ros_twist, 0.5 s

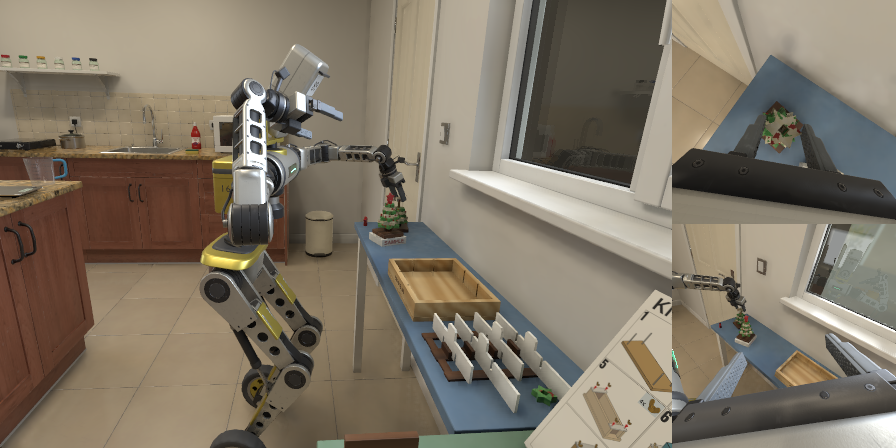R 230 -213 1236, 69 66 -29, 71 -56 42, 110. L 484 432 924, 41 25 -88, 52 -86 0, 49. Base. Camera 361 -1225 1276, -8 96 -28, 100 9 3

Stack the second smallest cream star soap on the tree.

right_twist: {linear: {x: 0.000, y: 0.000, z: 0.000}, angular: {x: 0.00, y: 0.00, z: 0.00}}
right_gripper: {position: 0.110}
left_twist: {linear: {x: 0.000, y: 0.000, z: -0.050}, angular: {x: 0.01, y: 0.00, z: -0.01}}
left_gripper: {position: 0.040}
cmd_vel: {linear: {x: 0.000, y: 0.000}, angular: {z: 0.000}}
